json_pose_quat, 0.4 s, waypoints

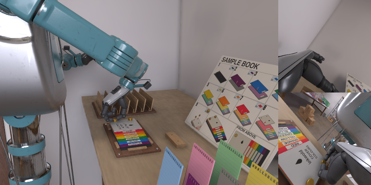R 316 -27 28, 0 0 -100, -98 -17 0, 3, tips 17 33 106, 18 59 107, 6 43 70. L 347 293 241, 54 -84 -6, -80 -49 -34, 96, tips 15 12 123, 21 -106 124, 4 -106 125. Base. Camera 151 -943 384, 27 93 -25, 96 -28 -1
{"right": {"position": [0.316, -0.027, 0.028], "rotation": [0.000, 0.766, -0.643, 0.000], "gripper": 0.003, "thumb": [0.017, 0.033, 0.106], "index": [0.018, 0.059, 0.107], "middle": [0.006, 0.043, 0.070]}, "left": {"position": [0.347, 0.293, 0.241], "rotation": [0.220, 0.570, -0.453, 0.649], "gripper": 0.096, "thumb": [0.015, 0.012, 0.123], "index": [0.021, -0.106, 0.124], "middle": [0.004, -0.106, 0.125]}, "base": [0.000, 0.000, 0.000]}

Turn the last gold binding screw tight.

{"right": {"position": [0.317, -0.027, 0.027], "rotation": [0.000, 0.381, -0.925, -0.001], "gripper": 0.000, "thumb": [0.018, 0.038, 0.103], "index": [0.019, 0.053, 0.105], "middle": [0.006, 0.043, 0.066]}}
